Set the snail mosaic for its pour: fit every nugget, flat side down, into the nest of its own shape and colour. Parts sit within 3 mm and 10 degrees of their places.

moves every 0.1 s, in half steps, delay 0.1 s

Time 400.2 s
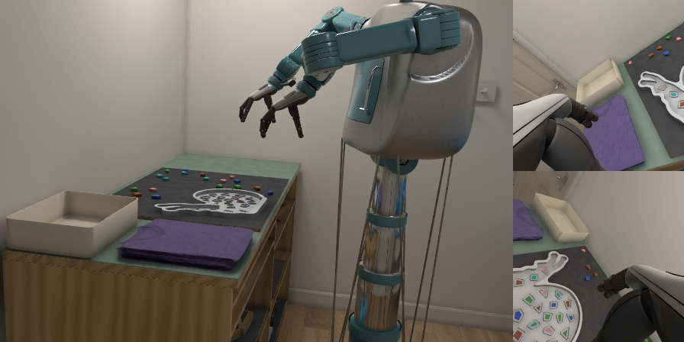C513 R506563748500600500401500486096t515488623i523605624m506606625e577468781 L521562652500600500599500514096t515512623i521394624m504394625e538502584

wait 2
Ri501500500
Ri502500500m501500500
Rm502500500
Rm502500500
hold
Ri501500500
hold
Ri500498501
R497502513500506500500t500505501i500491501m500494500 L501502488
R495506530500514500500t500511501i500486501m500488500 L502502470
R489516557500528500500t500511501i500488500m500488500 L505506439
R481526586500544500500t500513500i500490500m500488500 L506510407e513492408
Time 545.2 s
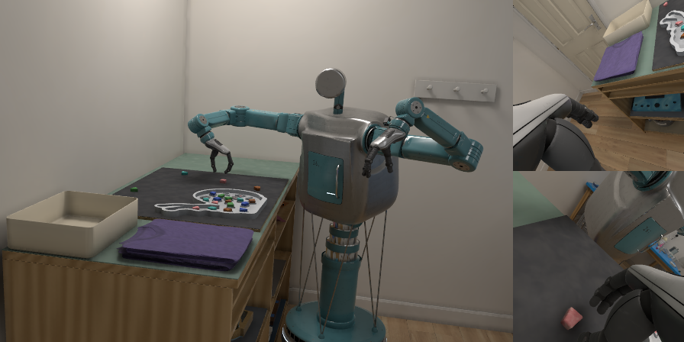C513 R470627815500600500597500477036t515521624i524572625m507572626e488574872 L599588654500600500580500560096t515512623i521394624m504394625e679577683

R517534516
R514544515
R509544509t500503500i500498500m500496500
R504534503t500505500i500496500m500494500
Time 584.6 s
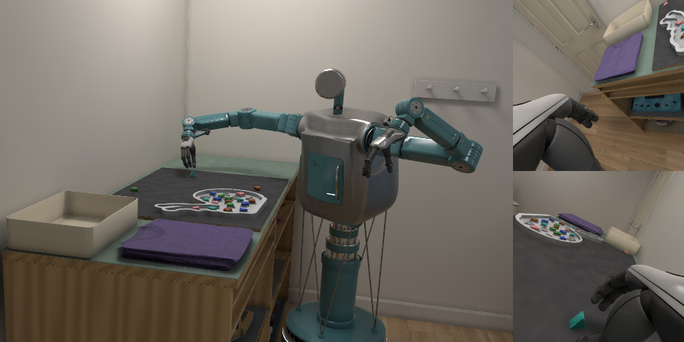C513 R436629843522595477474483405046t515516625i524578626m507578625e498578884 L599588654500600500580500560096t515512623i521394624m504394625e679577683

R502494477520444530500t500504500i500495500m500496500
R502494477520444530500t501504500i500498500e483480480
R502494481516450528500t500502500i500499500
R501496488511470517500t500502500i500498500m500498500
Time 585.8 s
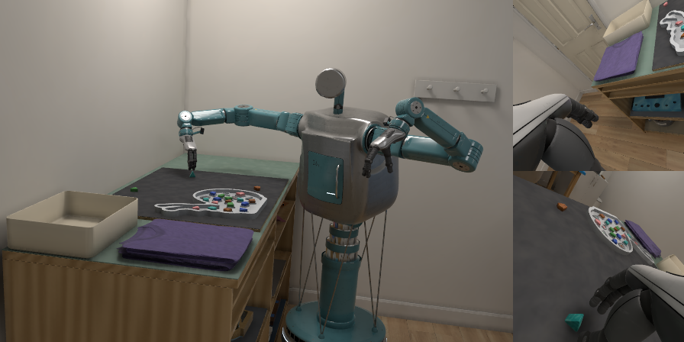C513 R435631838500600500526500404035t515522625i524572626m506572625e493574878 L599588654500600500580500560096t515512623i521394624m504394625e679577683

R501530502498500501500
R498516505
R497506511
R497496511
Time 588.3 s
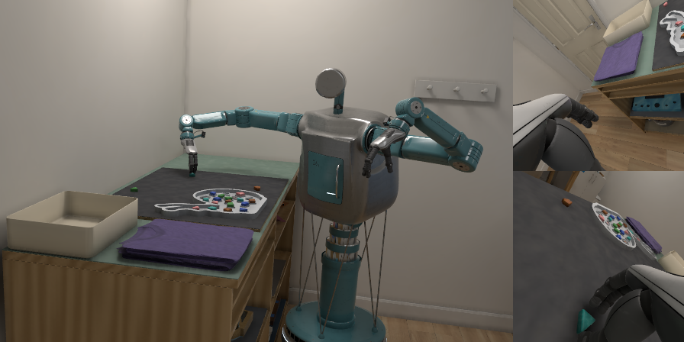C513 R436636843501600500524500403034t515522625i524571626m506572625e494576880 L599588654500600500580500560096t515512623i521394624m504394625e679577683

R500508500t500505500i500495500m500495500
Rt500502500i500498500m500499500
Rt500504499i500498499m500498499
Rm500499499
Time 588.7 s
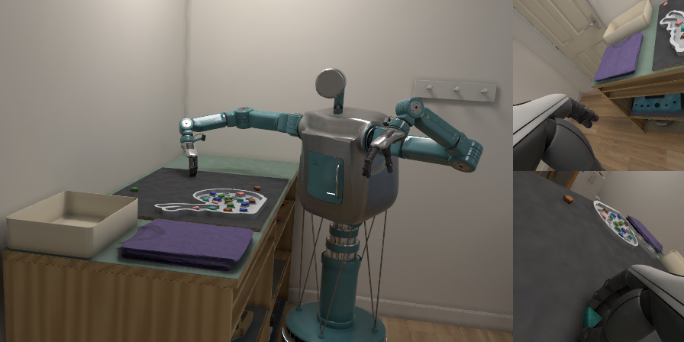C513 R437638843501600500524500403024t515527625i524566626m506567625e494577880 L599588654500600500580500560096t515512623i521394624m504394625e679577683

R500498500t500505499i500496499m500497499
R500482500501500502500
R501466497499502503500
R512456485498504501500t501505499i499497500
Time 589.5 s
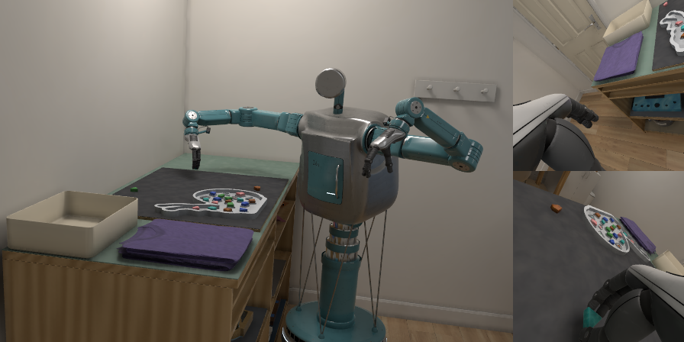C513 R442627835499600500518500402023t515527624i524565626m507566625e499576886 L599588654500600500580500560096t515512623i521394624m504394625e679577683

R568484400499522498500
R568492400499522498500
R566494401497522499500
R569496402497522499500
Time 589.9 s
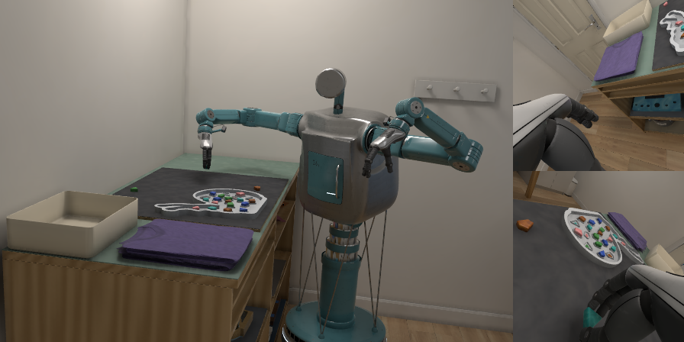C513 R456623815499600501501501400023t515527624i524565626m507566625e502577889 L599588654500600500580500560096t515512623i521394624m504394625e679577683

R569500402499522498500
R568500400499522498500
R568502400498524501500
R568504400498524501500
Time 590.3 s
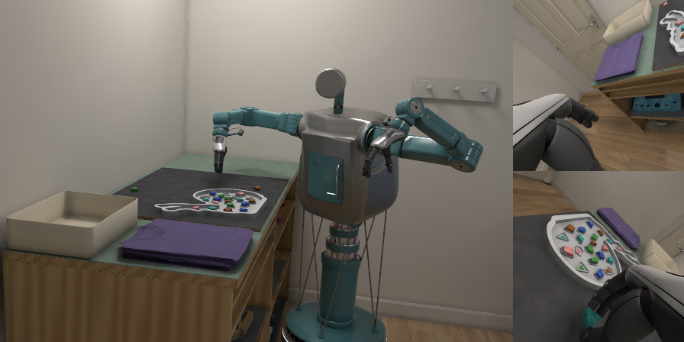C513 R471622793500600501485501401023t515527624i524565626m507566625e498575884 L599588654500600500580500560096t515512623i521394624m504394625e679577683

R566504401497522499500e443456419
R566506401499522498500e442438400
R565508404500524500500e447448383
R565512404497524499500e453470373
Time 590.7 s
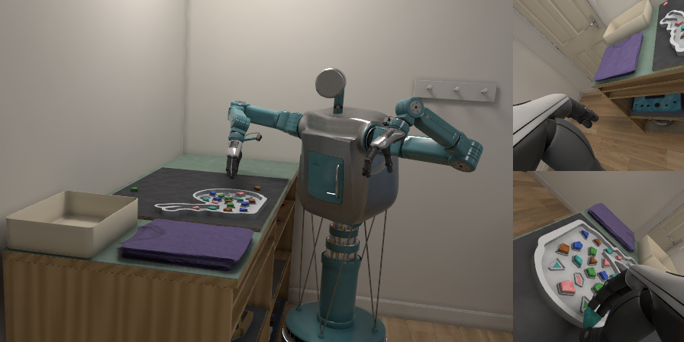C513 R486623772499600501469501405023t515527624i524565626m507566625e486567867 L599588655500600500580500560096t515512623i521394624m504394625e679577683

R562510410497522499500
R548510431497516499500
R528506454497510499500
R514502479
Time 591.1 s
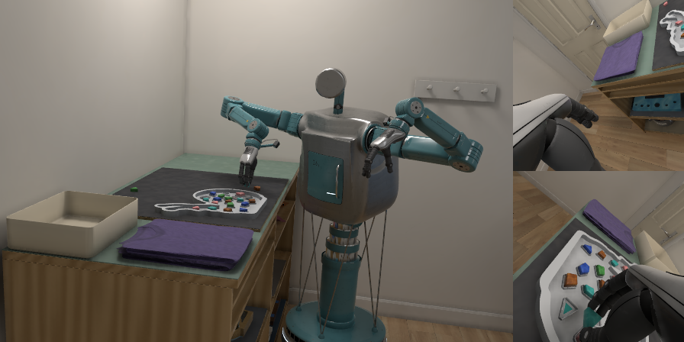C513 R500626754499600501455500411023t515527624i524565626m507566625e479562840 L599588654500600500580500560096t515512623i521394624m504394625e679577683

R504500495500502500500
hold
hold
R503520492500506500500
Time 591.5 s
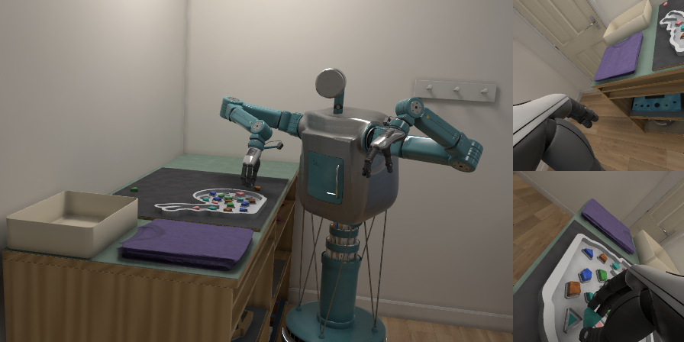C513 R501626751500600500453500412023t515527624i524565626m507566625e478562836 L599588654500600500580500560096t515512623i521394624m504394625e679577683

R505540484499510498500m500499500
R505544484500508500500e496520466
R502534490500506500500
R503522496
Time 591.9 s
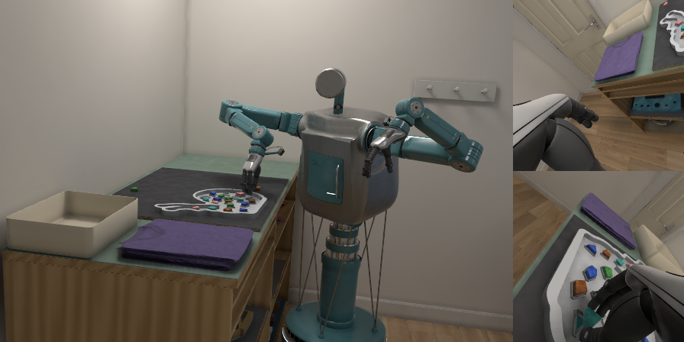C513 R502632749500600500448500414023t515527624i524565626m507566625e478566831 L599588654500600500580500560096t515512623i521394624m504394625e679577683

R502516499
R500512500
R500510500
hold
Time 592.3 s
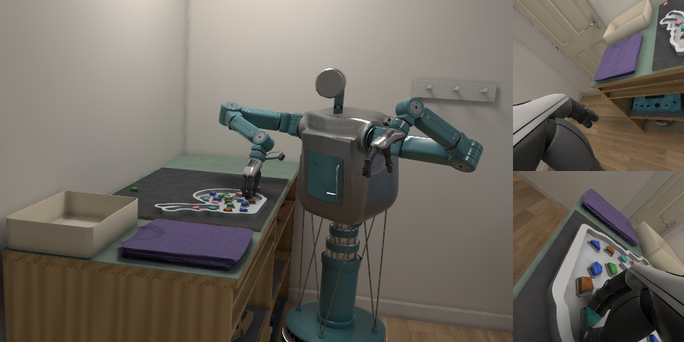C513 R503636748500600500447500415023t515527624i524565626m507566625e477568829 L599588654500600500580500560096t515512623i521394624m504394625e679577683

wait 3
Li501500500
Li502500500m501500500
Lm502500500
Li502500500
hold
hold
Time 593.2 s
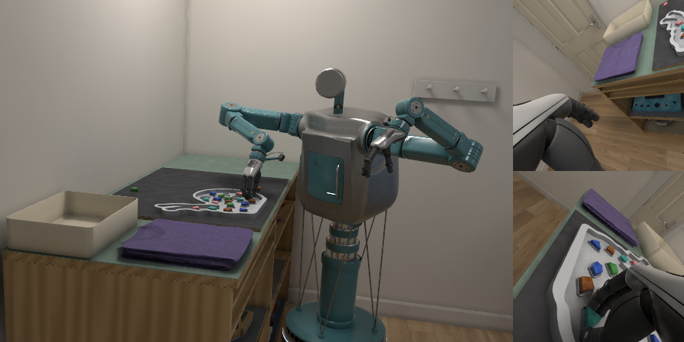C513 R503637748500600500447500415023t515527624i524565626m507566625e477568829 L599588654500600500580500560096t515512623i524395624m506394625e679577683

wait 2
Rt501503499i500498499m500499500
Rt499500500i500499500m500499500
Rt500499500i500501500m500501500
Rt500498500i500502500m500502500
Rt500498500i500503500m500503500
Rt500497500i500504500m500504500
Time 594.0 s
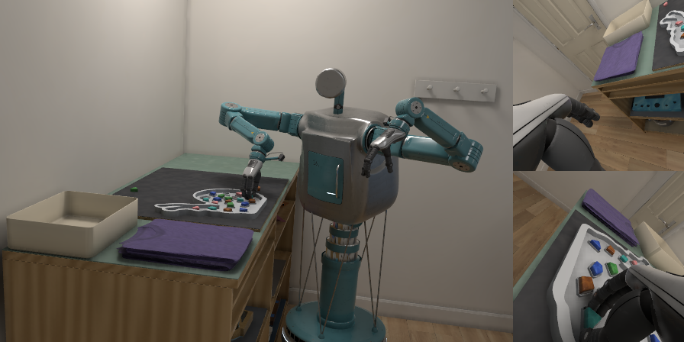C513 R503637748500600500447500415025t515526624i524566626m507566625e477568829 L599588654500600500580500560096t515512623i524395624m506394625e679577683

Rt500495500i500505500m500505500
Ri500503500m500503500
Rt501496500m500501500
R500500500t501500500i500501500
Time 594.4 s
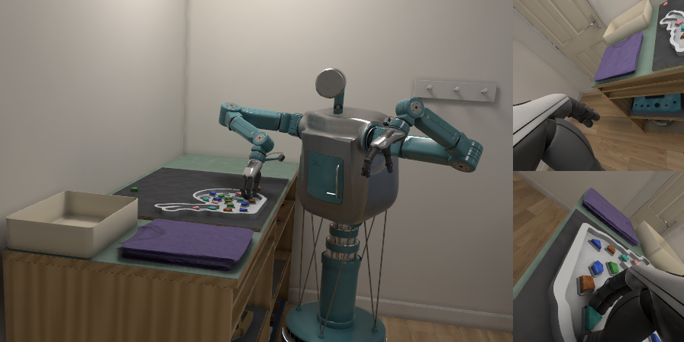C513 R503637748500600500447500415034t515522624i524571626m507571625e477569829 L599588654500600500580500560096t515512623i524395624m506394625e679577683

R500488500t500499500i500503500m500501500 Lt500495501i500508501m500506500
R500466500 L500498500t500490501i500514501m500511500
R492446506i500501499 Lt500489501i500514501m500512500
R481438519500502500500e508460537 Lt500487500i500511500m500512500
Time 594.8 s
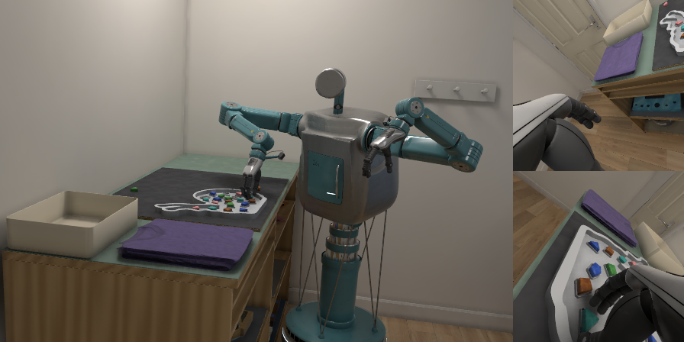C513 R503634748500600500447500415037t515521624i524573626m507572625e478567830 L599588654500600500580500560091t515507624i524403626m506399625e679577683

R462430540500506500500e511460566 Lt500488500i500511500m500512500
R441424564502510499500m500501500e518470596 Lt500488500i500511500m500512500
R432426582502512499500e526482612 Lt500487500i500511500m500512500e502494504
R431436589500512500500e534498615 Lt500489500i500511500m500512500
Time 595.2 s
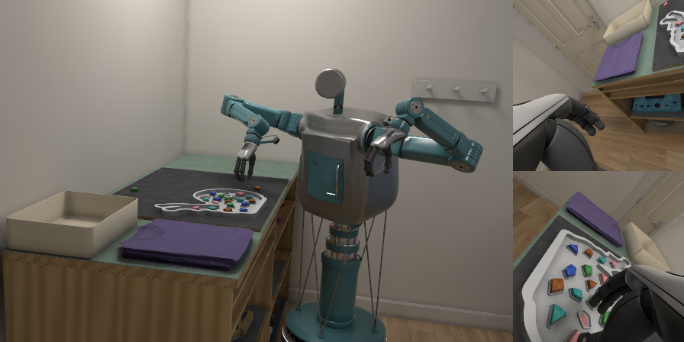C513 R494619756500600500444500417037t515520624i524573625m507573625e480559844 L599588654500600500580500560061t515492624i524418626m506415625e679577683

R437448593500512500500e539516611 Lt500490500i500505500m501511500
R442452597503514501500e542524600 Lt500497500i500505500m501505500
R448454601503514501500e547526593 Lt500497500m500503500
R454456602500514500500 Lt500501500i500501500
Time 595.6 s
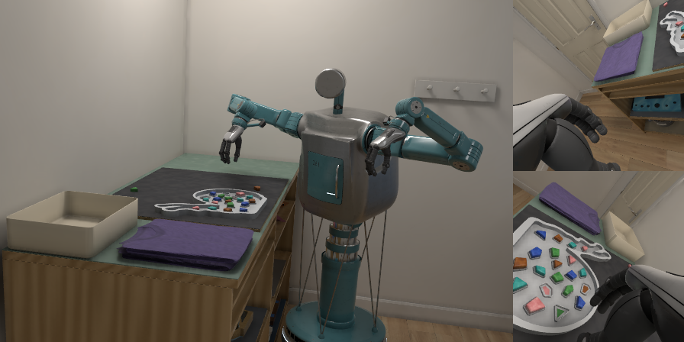C513 R480606776500600500436500423038t515520624i524573625m507573625e488562868 L599588654500600500580500560038t515481624i524427626m507428625e679576683

R459458604500514500500 Lt500497499i500503499m500503499
R465462608503512501500 Lt500498500i500501500m500501500
R473464609503512501500 Li500501500m500501500
R477466608502514499500 Lt500496500i500501500m500501500
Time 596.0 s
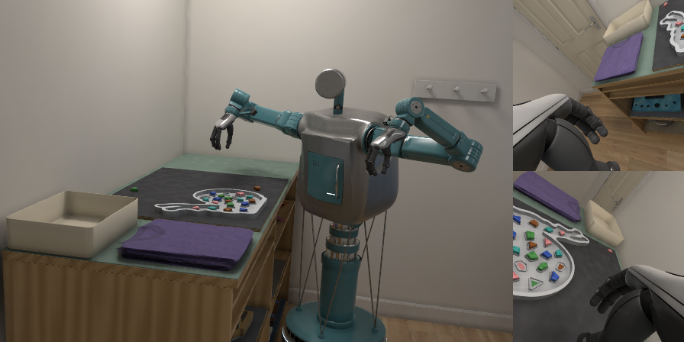C513 R471597799500600499429499430038t515520624i524573625m507573625e499570885 L599588655500600500580500560034t515479624i524430625m506430625e679577683

R483468608502514499500 Lt500499500i500499500m500499500
R490470604503514501500 Lm500499500
R496476588503512501500
R498484562502508499500
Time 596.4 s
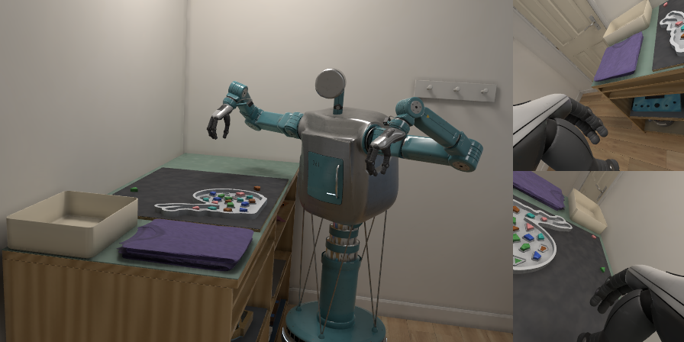C513 R467590822500600499423499437038t515520624i524573625m507573625e510580895 L599588654500600500580500560033t515477624i524429625m506429625e679577683

R499492534
R499498512502502499500
R499500503
hold
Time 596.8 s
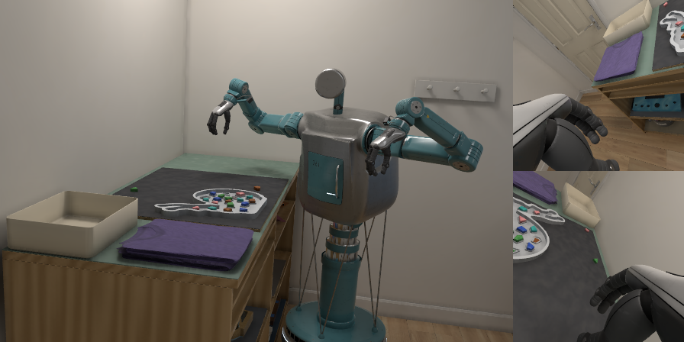C513 R467588831500600499420500440038t515520624i524573625m507573625e513583897 L599588654500600500580500560033t515477624i524429625m506429625e679577683

hold
B501502497
B503505489
B506510477
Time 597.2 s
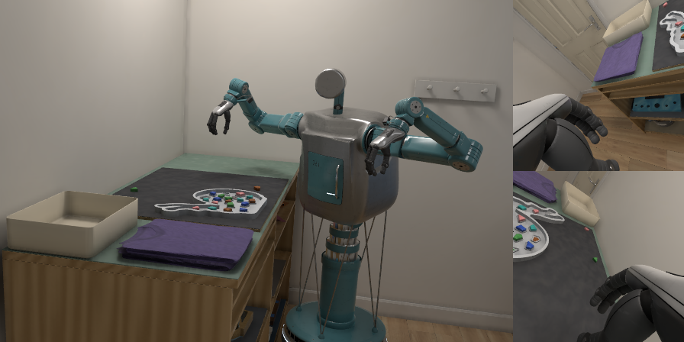C513 R467588831500600500420500440038t515520624i524573625m507573625e513583897 L598588654500600500581500559034t515477624i524429625m506429625e679577683

B508514464
B511519453
B513523444
B515525437
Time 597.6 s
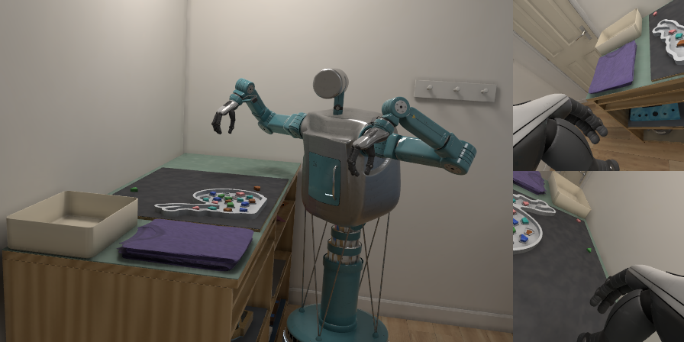C513 R473588840500600500413500451038t515520624i524573625m507573625e525583899 L581588648500600500587500549034t515477624i524429625m506429625e667577669

B517527432
B518529428
B518529426
B518529427
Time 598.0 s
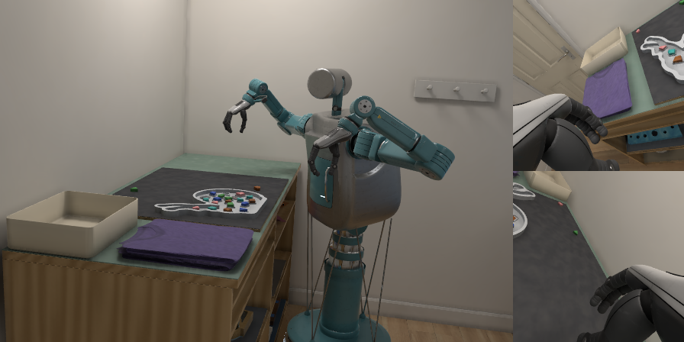C513 R486588853500600500404500471038t515520624i524573625m507573625e549583900 L550588642500600500596500529034t515477624i524429625m506429625e639577645

B518528430
B516526435
B514523441
B512520450
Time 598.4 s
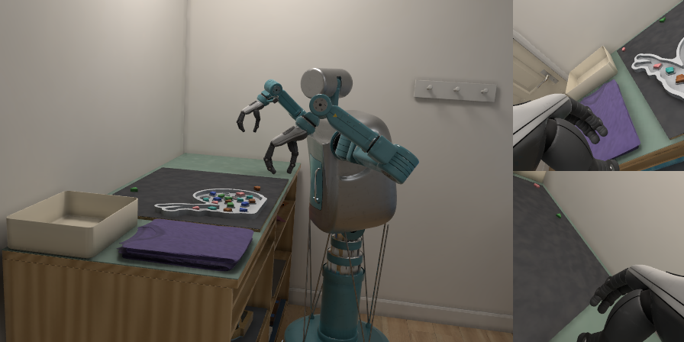C513 R501588863500600500400500492038t515520624i524573625m507573625e573583895 L519588643500600500600499508034t515477624i524429625m506429625e605576627

B509516460
B507512471
B504507483
B501503493
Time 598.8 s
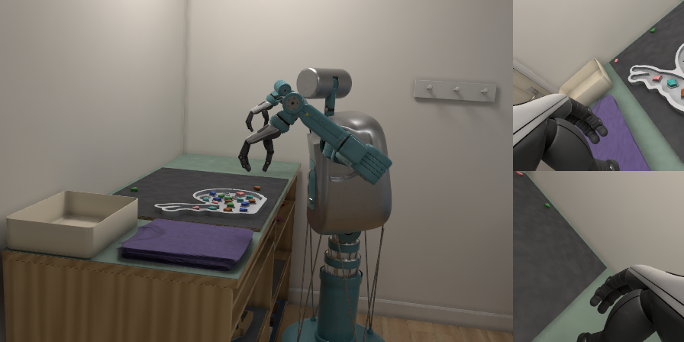C513 R510588867500600500400500503038t515520624i524573625m507573625e587583890 L502588647500600500600500496034t515477624i524429625m506429625e584576620

B499503492
B498508481
B497515468
B497521457
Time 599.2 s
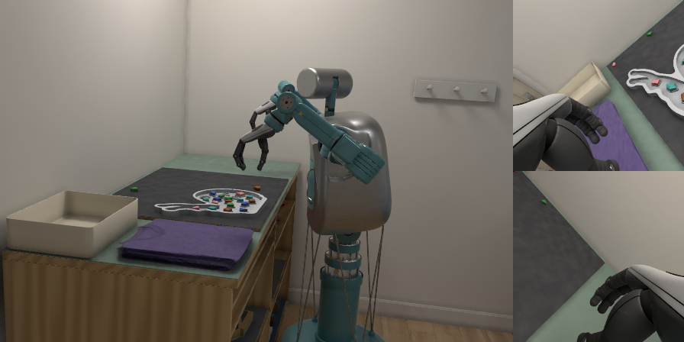C513 R516588869500600500400500508038t515520624i524573625m507573625e592583888 L498588649500600500600500492034t515477624i524429625m506429625e579577618

B497525447
B497528439
B496530433
B496532429
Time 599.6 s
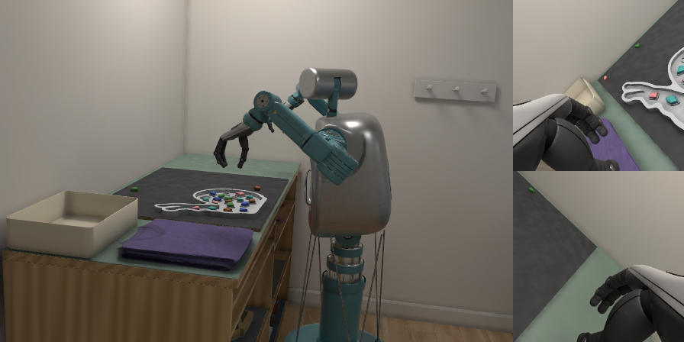C513 R537588869500600500403500525038t515520624i524573625m507573625e614583877 L482588656500600500597500475034t515477624i524429625m506429625e558577612

B496534427
B496534426
B496533428
B496531432
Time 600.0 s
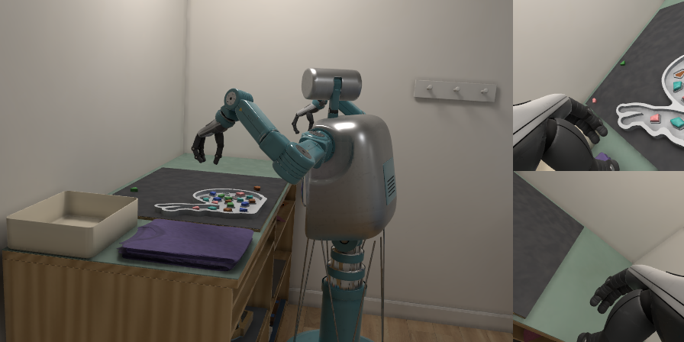C513 R566588865500600500411500546038t515520624i524573625m507573625e642583855 L463588670500600500588500453034t515477624i524429625m506429625e527576610

B496528439
B497524446
B497520455
B498516466
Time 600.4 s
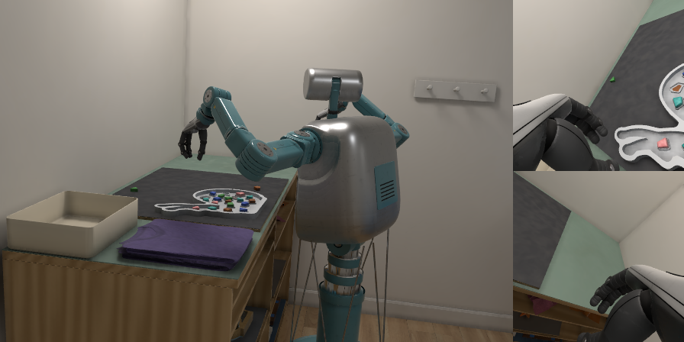C513 R588588857500600500421500562038t515520624i524573625m507573625e662583831 L451588684500600500578500438034t515477624i524429625m506429625e501576614

B498511477
B499505489
hold
hold
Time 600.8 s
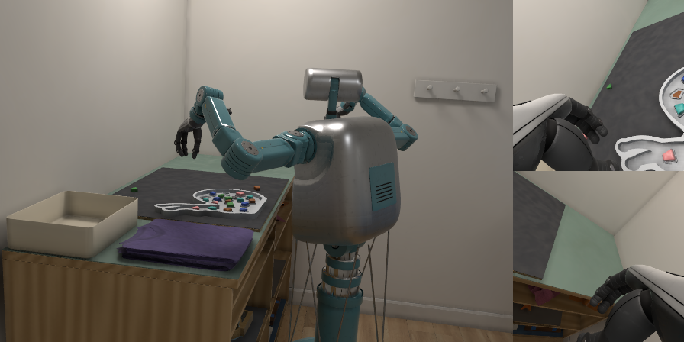C513 R594588853500600500425500566038t515520624i524573625m507573625e668583821 L447588689500600500574500433034t515477624i524429625m506429625e491577616

hold
hold
hold
hold
L489504514
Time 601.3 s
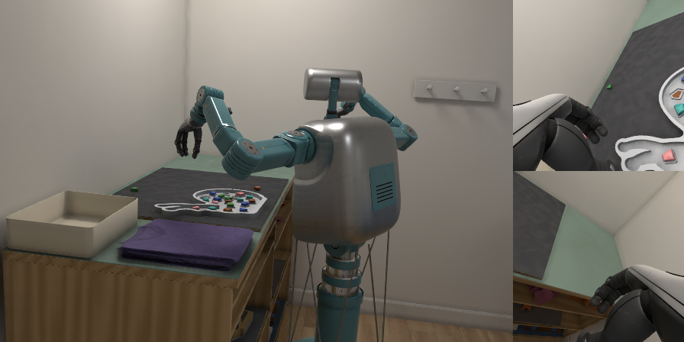C513 R594588853500600500425500566038t515520624i524573625m507573625e668583821 L448588689500600500574500433034t515477624i524429625m506429625e492577616

L475510531500498500500
L454520555500496500500
L439528574500496500500
L433534584500496500500
